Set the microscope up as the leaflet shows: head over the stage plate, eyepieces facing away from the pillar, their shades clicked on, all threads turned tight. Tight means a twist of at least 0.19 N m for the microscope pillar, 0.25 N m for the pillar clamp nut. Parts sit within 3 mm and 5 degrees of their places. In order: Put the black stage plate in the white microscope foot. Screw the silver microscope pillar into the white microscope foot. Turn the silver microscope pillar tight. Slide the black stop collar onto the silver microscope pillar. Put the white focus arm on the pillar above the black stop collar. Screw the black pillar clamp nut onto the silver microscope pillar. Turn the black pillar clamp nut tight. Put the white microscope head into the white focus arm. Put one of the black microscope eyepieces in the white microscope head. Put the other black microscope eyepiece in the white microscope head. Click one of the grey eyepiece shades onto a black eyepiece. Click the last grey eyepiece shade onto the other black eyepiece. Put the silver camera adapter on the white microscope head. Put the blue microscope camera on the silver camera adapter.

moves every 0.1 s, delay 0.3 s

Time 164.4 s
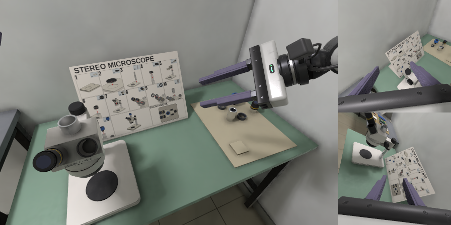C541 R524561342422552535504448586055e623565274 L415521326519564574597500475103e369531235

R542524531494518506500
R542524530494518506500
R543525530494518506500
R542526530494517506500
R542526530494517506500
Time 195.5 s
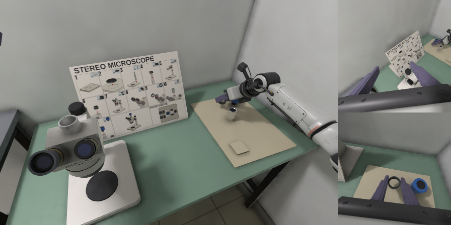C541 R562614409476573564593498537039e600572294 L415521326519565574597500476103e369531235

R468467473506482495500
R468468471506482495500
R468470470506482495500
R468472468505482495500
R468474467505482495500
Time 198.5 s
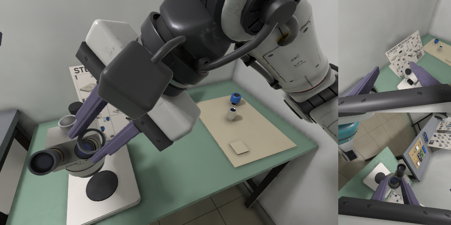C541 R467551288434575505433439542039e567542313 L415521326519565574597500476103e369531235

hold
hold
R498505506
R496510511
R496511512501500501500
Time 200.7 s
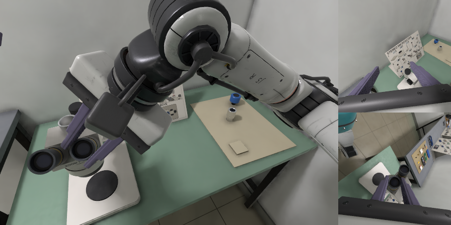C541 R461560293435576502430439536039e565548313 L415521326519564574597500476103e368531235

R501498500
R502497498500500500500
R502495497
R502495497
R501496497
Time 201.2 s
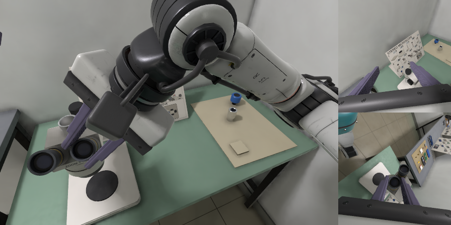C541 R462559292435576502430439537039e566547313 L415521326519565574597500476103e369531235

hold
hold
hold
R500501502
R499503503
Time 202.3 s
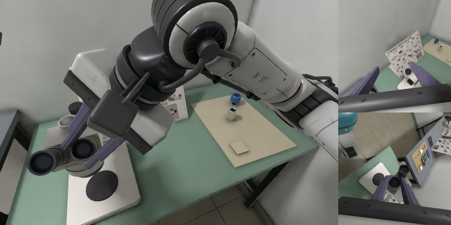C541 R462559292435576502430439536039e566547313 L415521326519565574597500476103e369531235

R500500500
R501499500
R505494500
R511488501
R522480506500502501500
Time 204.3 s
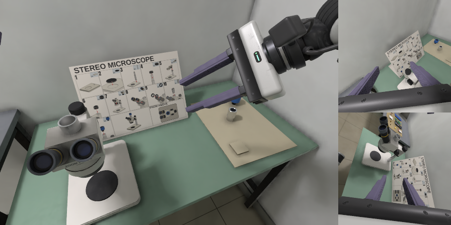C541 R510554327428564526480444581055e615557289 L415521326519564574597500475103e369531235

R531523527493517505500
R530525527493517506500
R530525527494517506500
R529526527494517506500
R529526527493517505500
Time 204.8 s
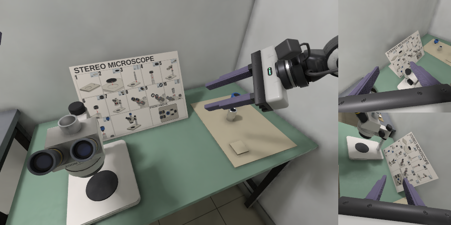C541 R529567344432561541515457589055e626557274 L415521326519565574597500476103e369531235

R530527526493516505500
R529527526493516506500
R529528526493517506500
R529528526493517505500
R529528525493517505500
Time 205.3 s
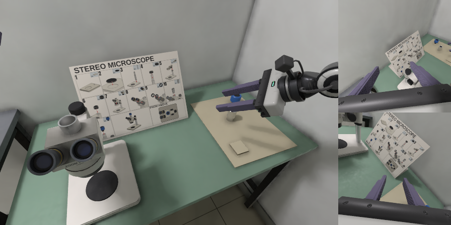C541 R545581359440560553546471584055e631556266 L415521326519565574597500476103e369531235

R529528525493517506500
R530527526494517506500
R530526525494517505500
R528523523494515505500
R521516518495512504500
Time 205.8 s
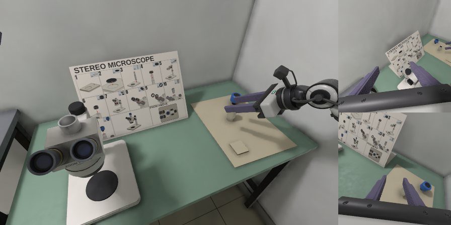C541 R559595372450561561571487570055e630561265 L415521326519565574597500476103e369531235

R514510512497508502500
R507504506
R502501502500501500500
hold
hold
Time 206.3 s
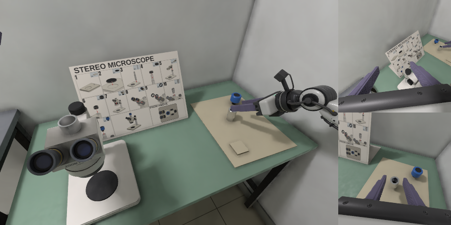C541 R572606383461564566586500551055e626566268 L415521326519565574597500476103e369530235

R498505502
R497511504
R496517507
R496520508500500499500
R496520508
R496516507
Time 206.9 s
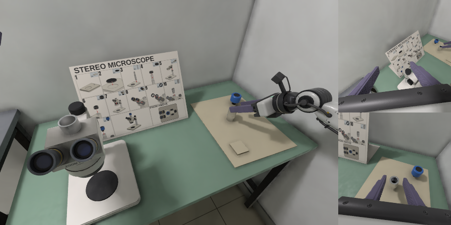C541 R572608384461564566586500550055e625568269 L415521326519565574597500476103e369531235

R497512505
R498508503
R499504501
hold
hold
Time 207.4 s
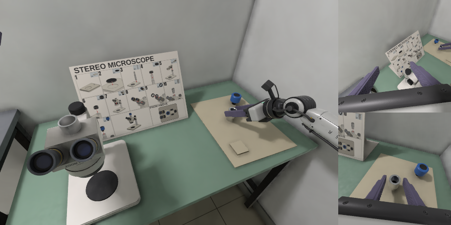C541 R569618388462564566586500551055e620573272 L415521326519565574597500476103e369530235

R500500500500500500460
R500500500500500500460
R500500500500500500460
R500500500500500500460
R500500500500500500465
hold
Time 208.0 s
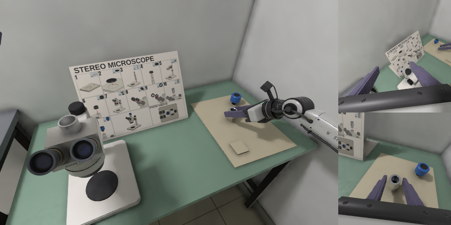C541 R569619388462564566586499551040e619574272 L415521326519565574597500476103e369530235

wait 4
R500493500
R500483500
R496469498
R490459495500499500500
R484455491500498500500
R476456486499496501500
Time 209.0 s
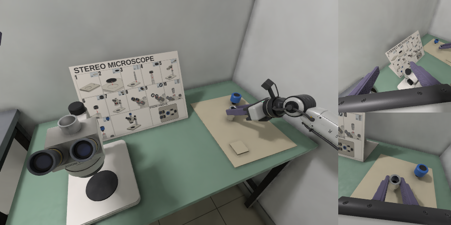C541 R569615388462564566586499550035e620573272 L415521326519565574597500476103e369531235

R470459483500495501500
R465462481500494500500
R462466479500494500500
R460469477500494500500
R459472476500494500500
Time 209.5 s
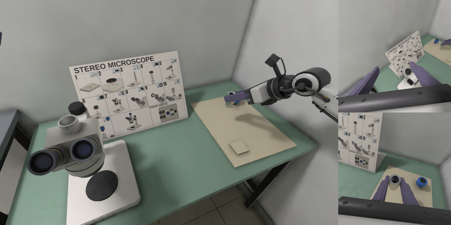C541 R559593382458564564584500554035e622566275 L415521326519565574597500476103e369530235

R458474476500494500500
R457476476500493501500
R457477476500493501500
R456479475499494500500
R456479474500494500500
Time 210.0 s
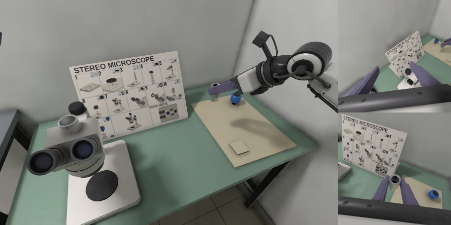C541 R537576370452565560578499563035e618564282 L415521326519565574597500476103e369530235

R456480474500494500500
R455481474500494501500
R455483474500494501500
R455484474500494500500
R455483474500493500500
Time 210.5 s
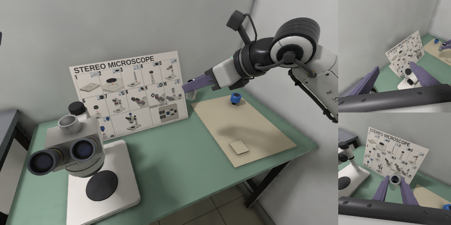C541 R514564356446565554570499571035e606564294 L415521326519565574597500476103e369530235

R454483473500493500500
R454485473500494501500
R454486473500494501500
R455486473500494500500
R455485473500494500500
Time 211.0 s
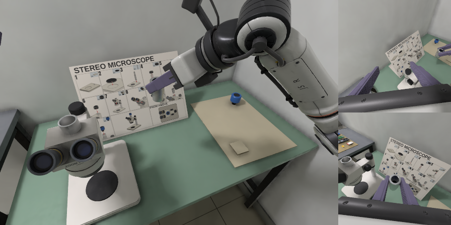C541 R489555341440565547561499579035e587559306 L415521326519565574597500476103e369530235

R454486473500494501500
R454487473500494501500
R456488474500494501500
R459488476500495500500
R469491481500496500500
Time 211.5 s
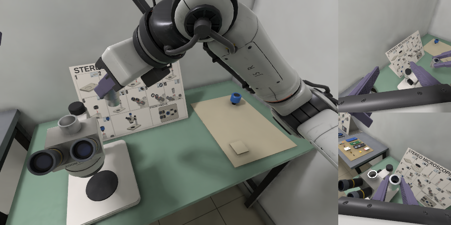C541 R464548326435565540552500585035e565551312 L415521326519565574597500476103e369530235

R480494488500497501500
R491497495
hold
hold
hold
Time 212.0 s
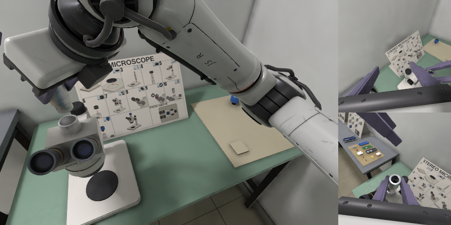C541 R445543315432565534545500589035e547544312 L415521326519565574597500476103e369530235

R501506499e499506499
R501513498e502511499
R501516498501500500500e504513499
R501515499
R500512500
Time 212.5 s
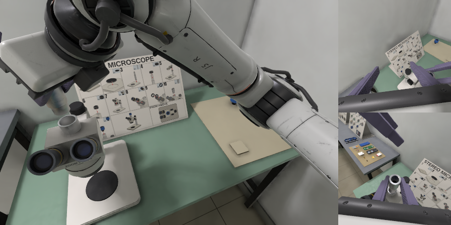C541 R444543314432564534545500589035e547545312 L415521326519565574597500476103e369531235

R500510500
R500507500
R500506500
hold
hold
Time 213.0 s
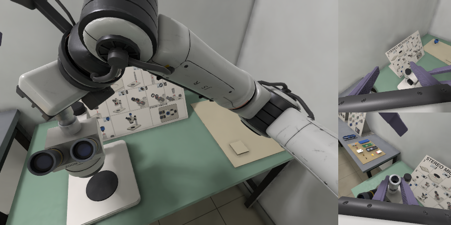C541 R445551314432564535545500589035e549551311 L415521326519565574597500476103e369531235

hold
R500504500
R500508500
R500508500
R500505500500500500517
hold
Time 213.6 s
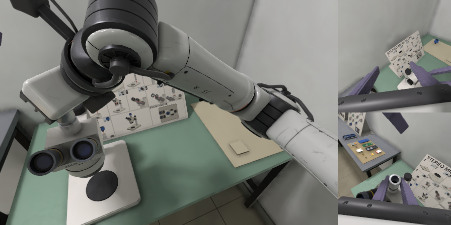C541 R444553314432564535545499589035e549552311 L415521326519565574597500476103e369531235

hold
hold
R501499500
R506495497
R512489496
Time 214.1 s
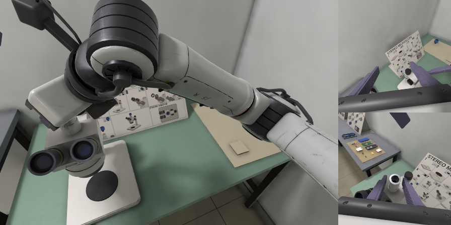C541 R444555314432564535545499589052e550554311 L415521326519565574597500476103e369531235

R522484498
R532481504500501500514
R541483514500503500500
R546487522500504500500
R547493528500506500500
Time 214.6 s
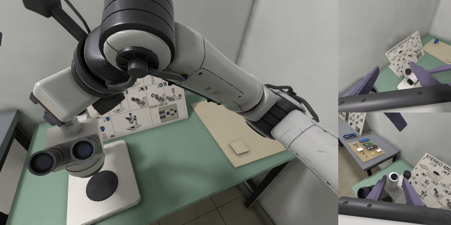C541 R448552313431564535545500589052e553552312 L415521326519565574597500476103e369531235

R547498531501507500500
R546503532501508500500
R546507532501509500500e537513489
R545510532501509500500
R544512533501509500500
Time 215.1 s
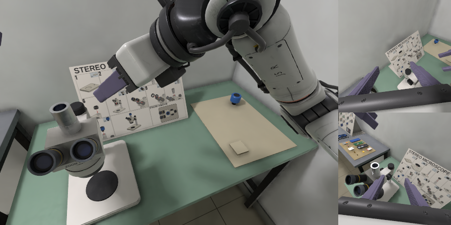C541 R474545325434563541553499585066e573552311 L415521326519564574597500476103e369531235

R544515533501509501500
R544517533501509501500
R543519533501509500500
R542520532501509500500
R541522532501510501500
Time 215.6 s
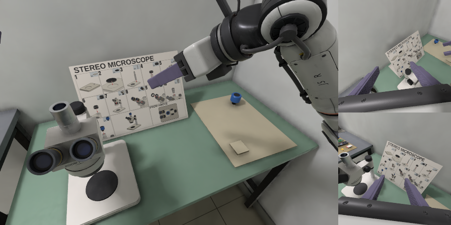C541 R499551343441562552566499575066e594559303 L415521326519564574597500476103e369530235

R541523532501510501500
R540524531501509500500
R540525531501509500500
R540527531501509501500
R539527531501509501500
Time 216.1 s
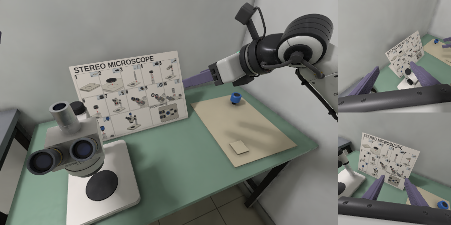C541 R522562361450560563578499563066e610564290 L415521326519564574597500476103e369530235

R539527530502509500500
R539528530502509500500
R538529530501509501500
R538529530501510501500
R538529529501510500500
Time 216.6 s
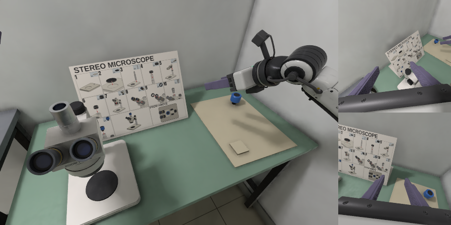C541 R543576378460558571587498550066e618567280 L415521326519565574597500476103e369530235

R538529529501509500500
R538528530502509501500
R538528530502509501500
R538526529501509500500
R536523528501509500500
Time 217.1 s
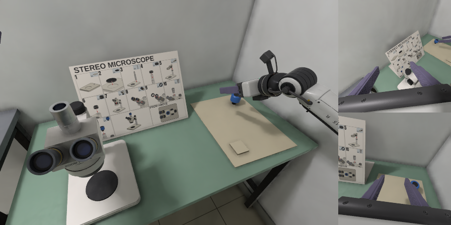C541 R564592394472557578594499534066e618571278 L415521326519565574597500476103e369530235

R527517522501507500500
R517510514501504500500
R508504507
R502501502500501500500
hold
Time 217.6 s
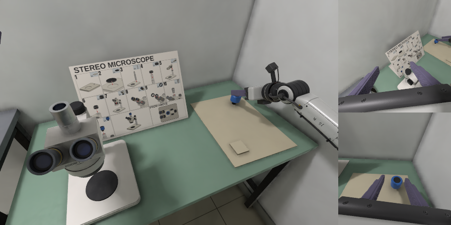C541 R583606409484555582598499520066e612575281 L415521326519565574597500476103e369530235

hold
hold
R498505503
R497512507500500501500
R497518510
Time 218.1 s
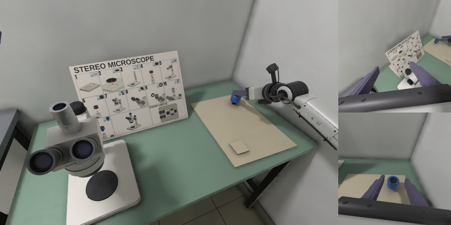C541 R585607411485554583598499518066e611575282 L415521326519565574597500476103e369530235

R497520511
R498519510
R498517509
R499513507
R500509505
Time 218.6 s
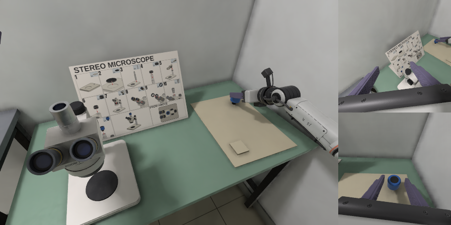C541 R584614415485554582598500518066e607577285 L415521326519565574597500476103e369530235

R500504502
hold
hold
R500500500500500500460
R500500500500500500460
